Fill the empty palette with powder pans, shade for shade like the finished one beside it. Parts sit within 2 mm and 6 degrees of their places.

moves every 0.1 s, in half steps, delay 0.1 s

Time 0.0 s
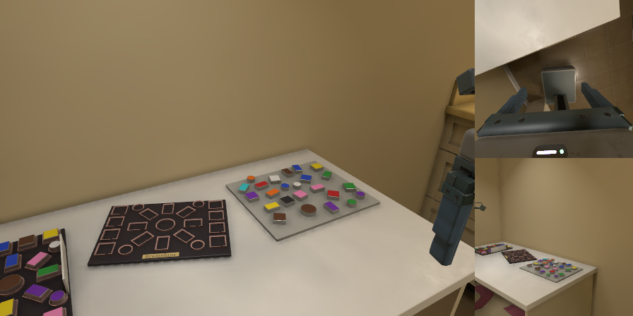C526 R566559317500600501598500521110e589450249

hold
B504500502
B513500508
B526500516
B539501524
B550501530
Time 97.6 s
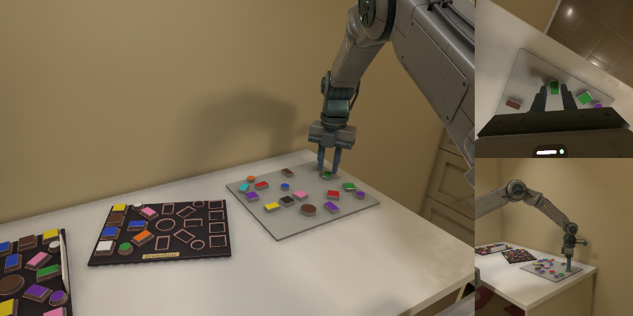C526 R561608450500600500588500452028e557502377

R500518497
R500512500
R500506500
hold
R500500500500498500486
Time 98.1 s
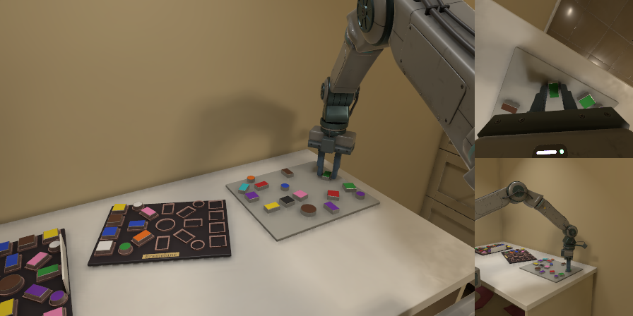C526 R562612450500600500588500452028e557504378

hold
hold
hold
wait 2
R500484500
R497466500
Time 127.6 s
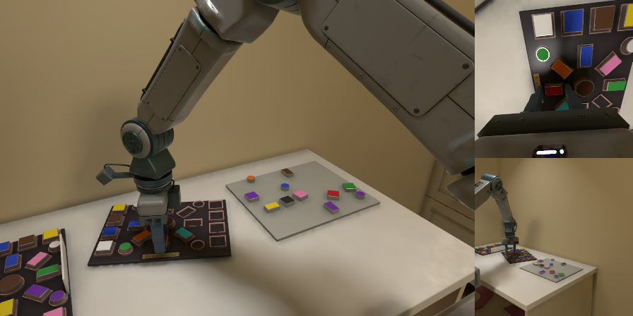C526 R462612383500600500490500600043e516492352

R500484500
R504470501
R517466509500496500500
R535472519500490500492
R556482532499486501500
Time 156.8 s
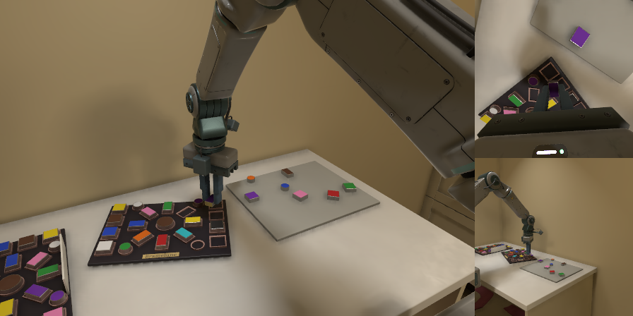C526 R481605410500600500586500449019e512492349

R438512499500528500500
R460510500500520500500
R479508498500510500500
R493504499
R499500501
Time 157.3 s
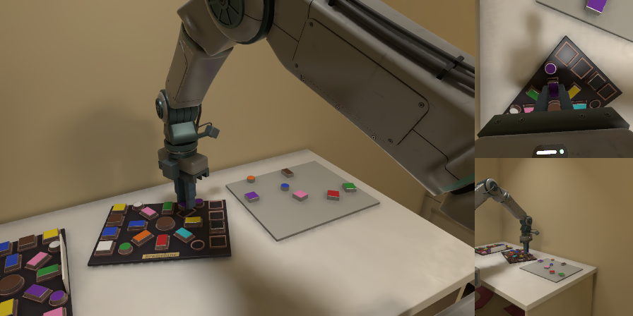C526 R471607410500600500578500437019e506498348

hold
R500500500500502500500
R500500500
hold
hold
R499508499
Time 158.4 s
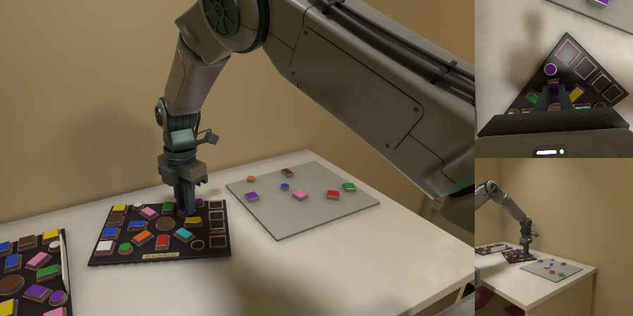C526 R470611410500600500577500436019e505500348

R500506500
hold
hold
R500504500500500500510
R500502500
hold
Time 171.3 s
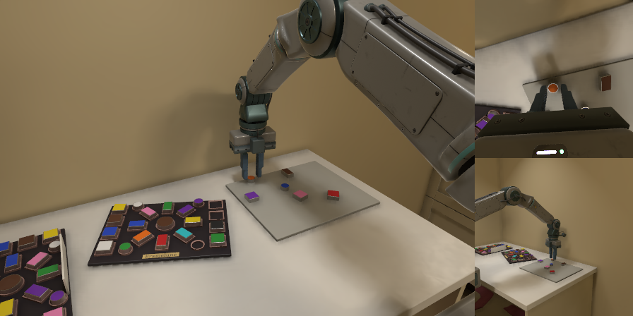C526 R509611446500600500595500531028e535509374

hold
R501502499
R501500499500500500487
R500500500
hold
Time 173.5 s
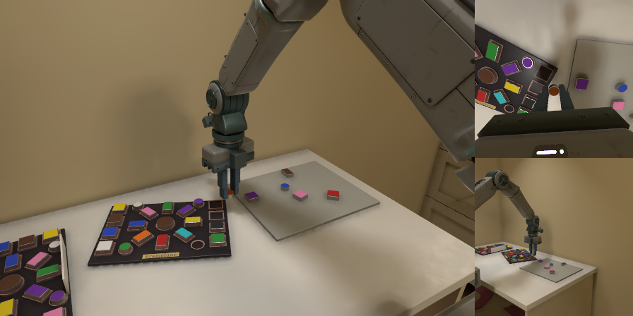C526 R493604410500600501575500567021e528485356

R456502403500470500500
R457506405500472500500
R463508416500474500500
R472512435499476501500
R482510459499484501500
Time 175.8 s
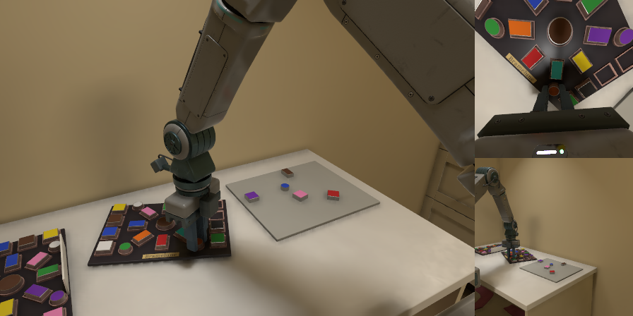C526 R480612382500600500550500586021e520483347

hold
hold
R500498500
hold
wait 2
R500484500
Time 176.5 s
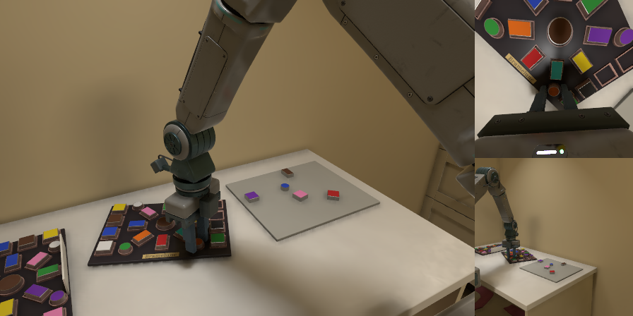C526 R480612382500600500550500586029e520483347

R503468503
R518464513500504500500
R536472526497508500506
R556484543497512500500
R574494556500514500500
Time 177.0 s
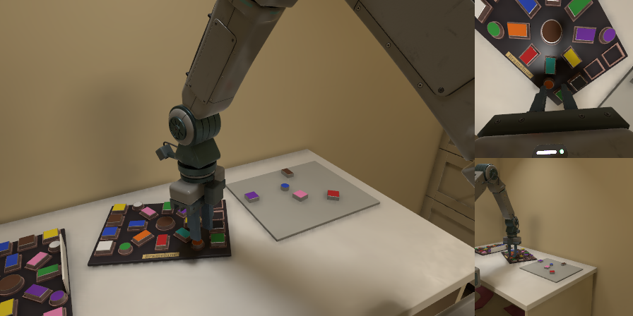C526 R485606386500600499554501584035e526479348

R584500563500514500500
R588500567500514500500
R590500569500516500500
R591500568500516500500
R591500567500514500500
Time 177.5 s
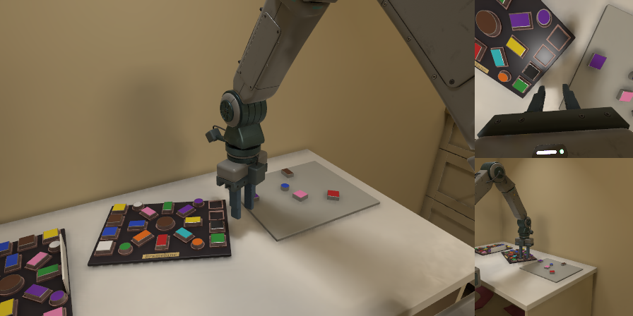C526 R508605403500600499565501576035e539480356

R591502567501514499500
R590504569501516499500
R587508566500516500500
R576510557500514500500
R560514545500512500500
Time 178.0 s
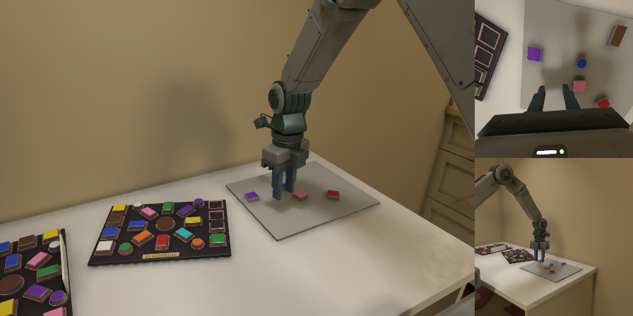C526 R530606419500600499574500568035e549483363

R536510529
R520508514500504500500
R507504507
hold
R500500500
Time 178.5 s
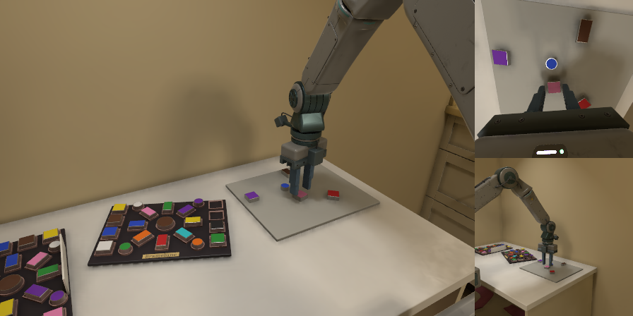C526 R539609426500600499578501563035e554487367

hold
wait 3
R501508499
R503518497
R501520499
R500514500
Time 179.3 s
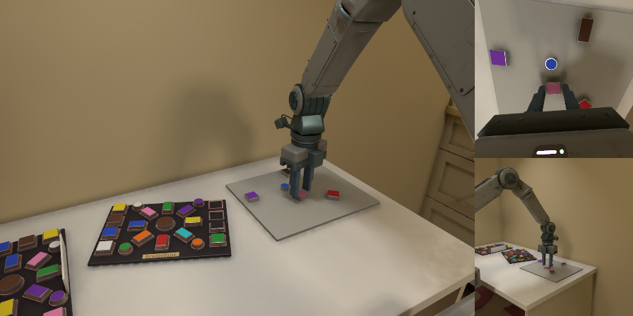C526 R539611425500600499578501563035e554488368

hold
hold
R500500500501500501488
hold
hold
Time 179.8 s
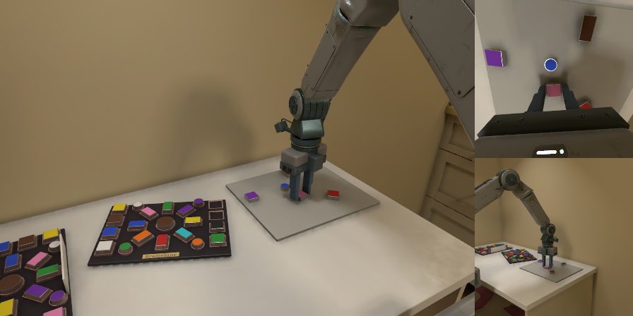C526 R539612425499600500578501563027e554489368

hold
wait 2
R501484499
R499468499500502500500
R483464497501508499500
R463472494499516499500
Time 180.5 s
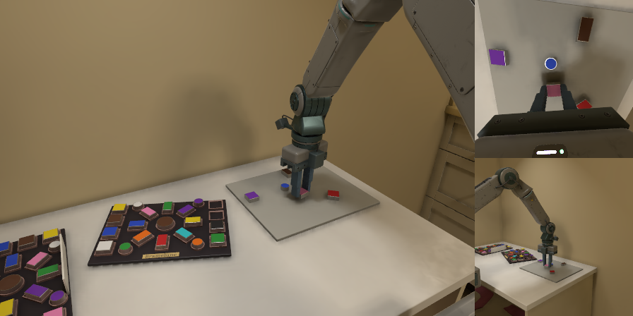C526 R539608425499600500579500562027e554485366

R438480491499522499500
R421490488500526500500
R410496485500526500500
R404500485500528500500
R404502485500528500500
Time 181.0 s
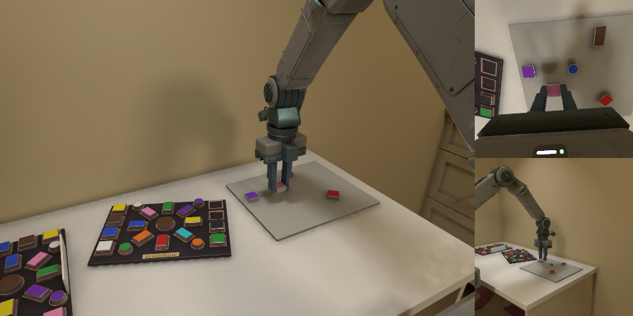C526 R522604423500600500589500546027e543485363

R404502485500528500500
R404504485500526500500
R407508485500526500500
R420510486500526500500
R438510491500522500500
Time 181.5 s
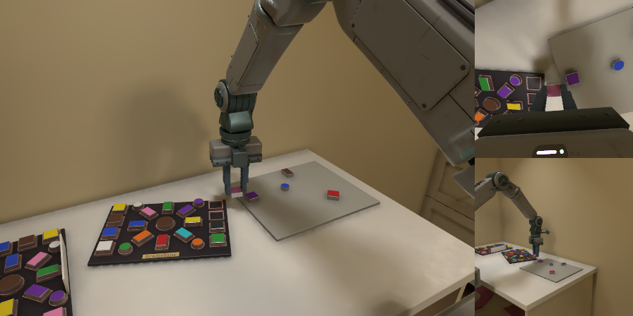C526 R494606418500600500598500520027e524491358

R462508495500514500500
R480508497500508500500
hold
R497500500
R500500500
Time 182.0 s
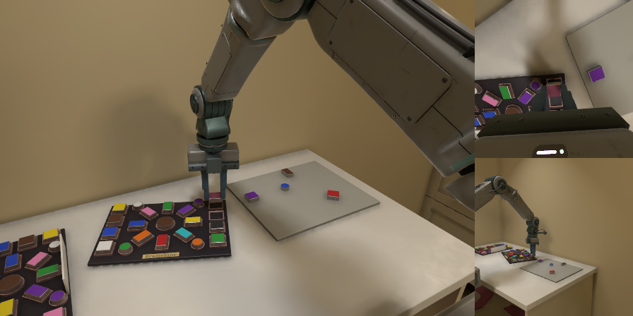C526 R487607418500600500600500510027e520494357

hold
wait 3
R503510500
R503518500
R503520500
R500516500
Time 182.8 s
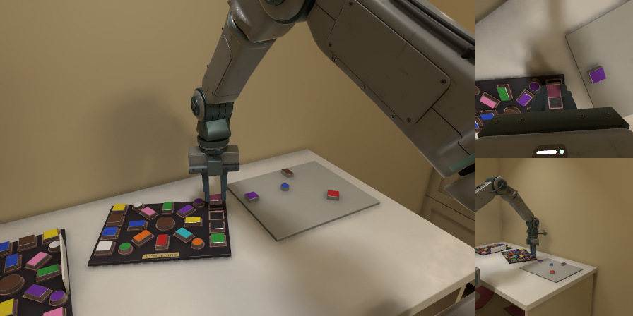C526 R487610417500600500599500510027e520495358

R500512500
R500508500
R500506500
hold
hold
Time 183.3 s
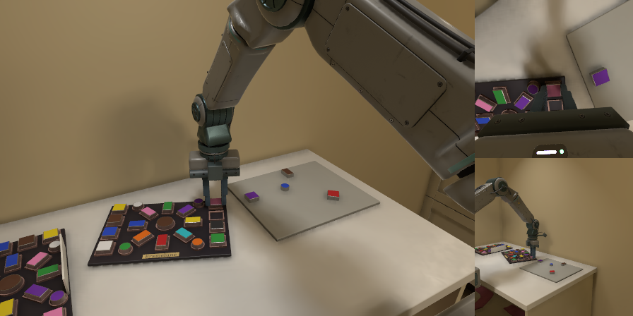C526 R487612418500600501599500510027e520496359

R500504500499500499510
R500502500499500499508
R500498500
hold
hold
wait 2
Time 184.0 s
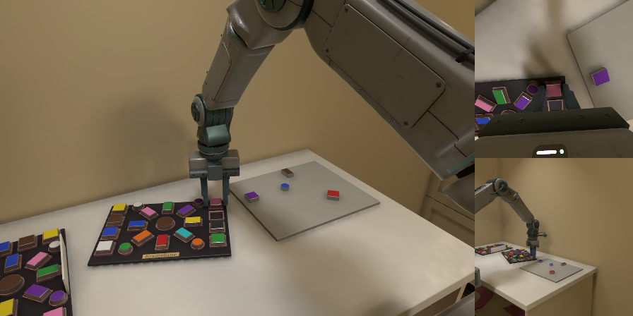C526 R487612417500600500599500510035e519496359

R500484500
R504470501
R521466502500504500500
R544476505500508500500
R571486509500512500500
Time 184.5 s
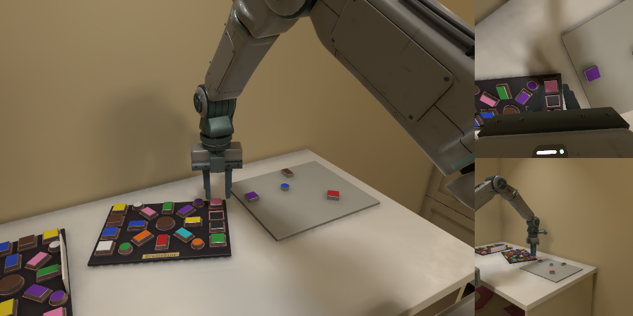C526 R491606418500600500600500507035e523492357

R592494511500512500500
R605498513500512500500
R610500513500514500500
R610500513500514500500
R610502513500514500500
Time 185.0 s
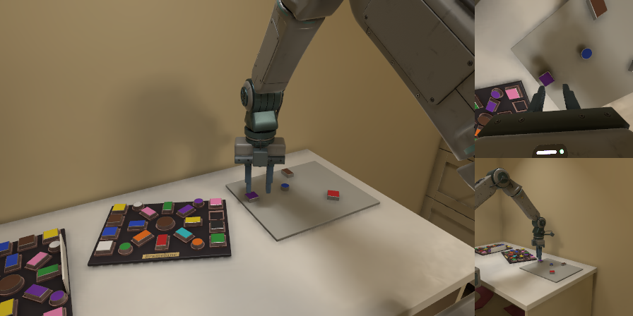C526 R519605421500600500600500495035e536486360

R612500514500512500500
R612502514500512500500
R612504514500514500500
R607506513499514499500
R593508512500512500500
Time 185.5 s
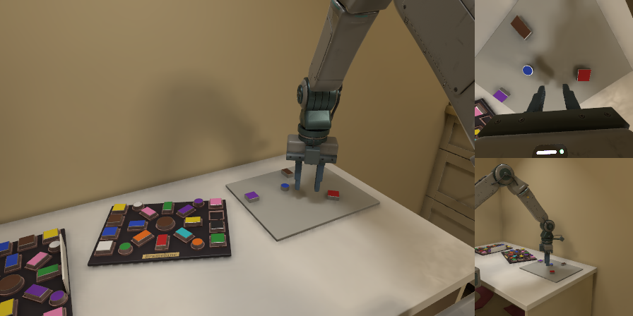C526 R548606424500600500598500483035e551484364

R572512511500510500500
R545512506
R523508503500504500500
R508504500
hold
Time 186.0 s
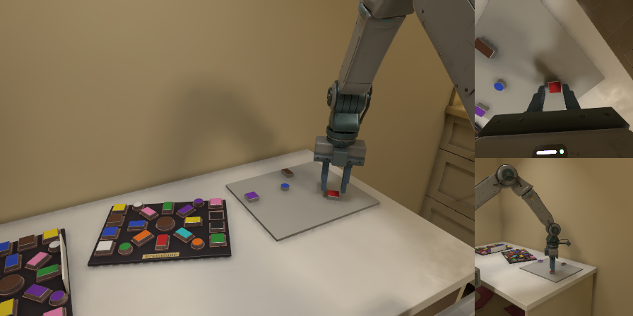C526 R560609426499600500597501477035e557485366

hold
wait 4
R500508500
R501516499
R501518499
R501512499
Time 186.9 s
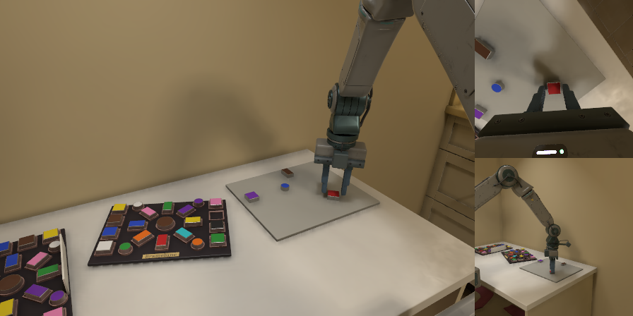C526 R560611426500600500597500477035e557487368

R500506500
hold
hold
R500500500500500500487
hold
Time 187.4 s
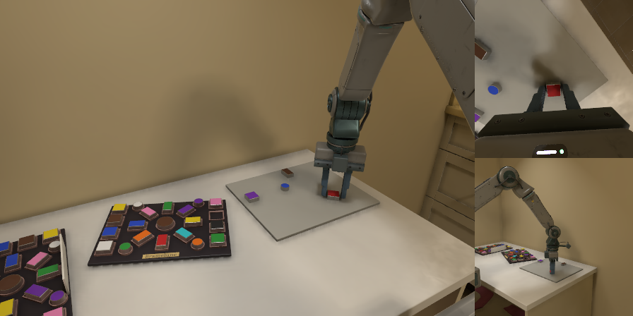C526 R560612426500600500597500477035e557487368

R500502500
hold
hold
hold
R501484499
R497468497
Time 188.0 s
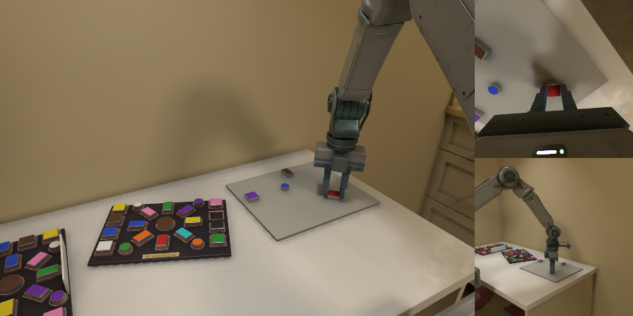C526 R560611426500600500597500477027e557487367

R480460494500496500500
R458466488500492500500
R429480482499490499500
R408492475499488499500
R396500471500486500500
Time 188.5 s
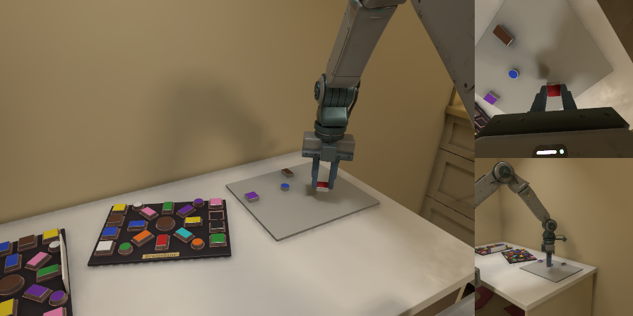C526 R546604422500600500599500484027e550482362

R393500471500486500500
R391498469500486500500
R391500469500486500500
R391500469500488500500
R390502470500488500500
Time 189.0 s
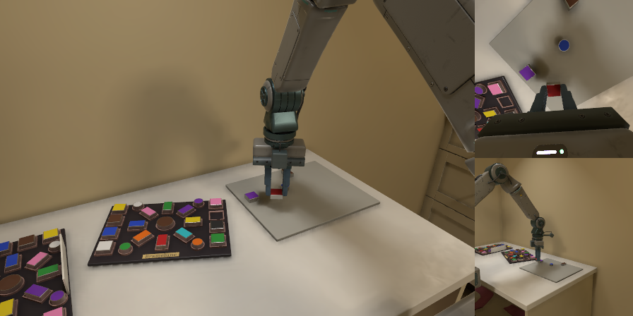C526 R517604414500600500600500496027e535482356

R390504470500486503500
R394506469500486503500
R410508474500488500500
R428512481500490500500
R455512488500494500500
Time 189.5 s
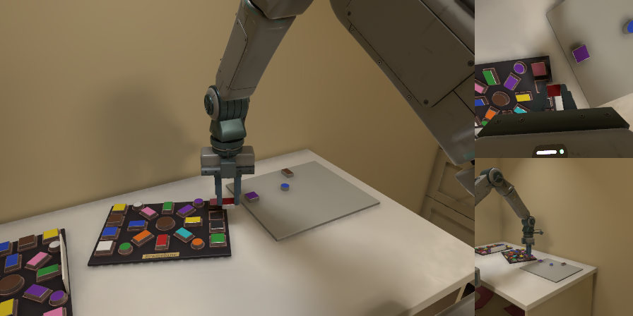C526 R491606407500600500600500508027e522486352

R477506494500496500500
R492502497
hold
hold
R500500500
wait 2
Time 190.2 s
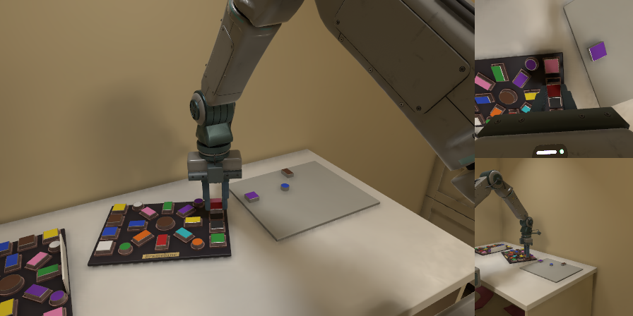C526 R488607406500600500600500510027e520487352

hold
R500510500
R499520501
R499522501
R500516500
R501512499
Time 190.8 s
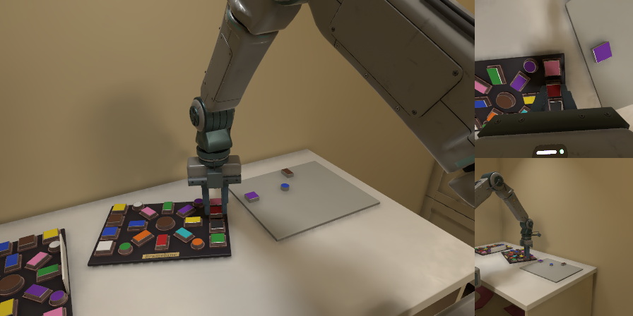C526 R488611407500600500600500510027e519490354

R500510500
hold
hold
R500502500500500500510
R500502500500500500508
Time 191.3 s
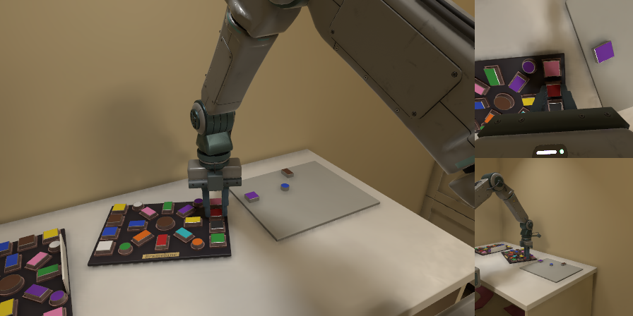C526 R488612406500600500600500510037e519490354

R500500500
hold
hold
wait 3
R500484500
R501466501
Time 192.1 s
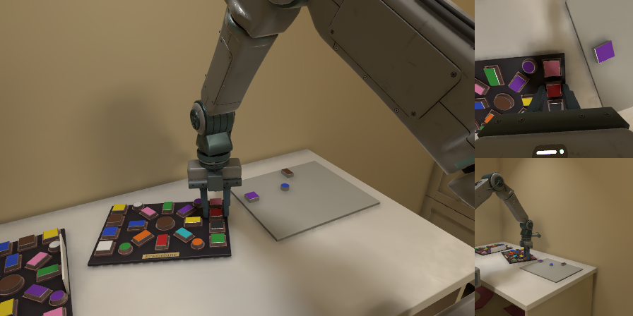C526 R488612406500600500600500510035e520490354

R501438499
R504418496500500500535
R507406490
R513406485
R514420480
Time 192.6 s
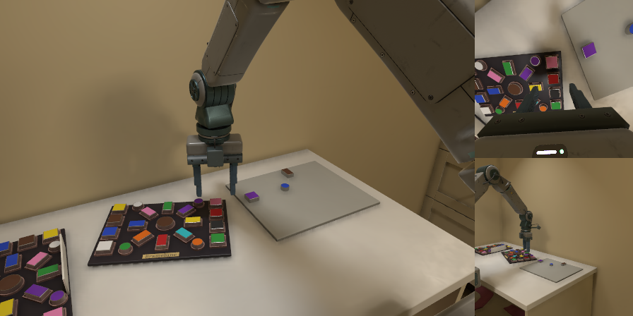C526 R489592405500600500600500510070e526477345

R513440482
R509464486
R504482493
R503494497
hold
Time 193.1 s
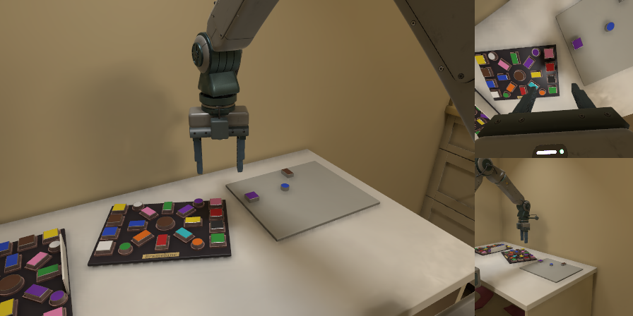C526 R491581401500600500600500509070e529471340

hold
hold
hold
hold
hold
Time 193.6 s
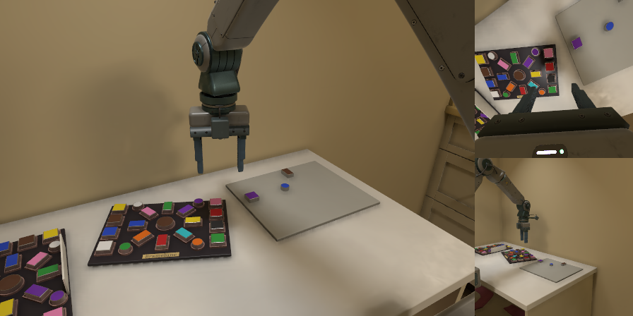C526 R492581401500600500600500509070e529471340

hold
hold
hold
hold
hold
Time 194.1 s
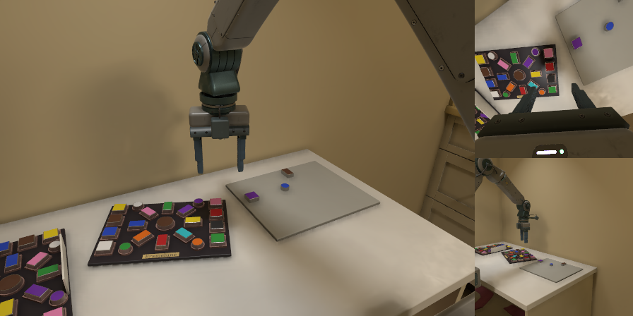C526 R492581401500600500600500509070e529471340

done
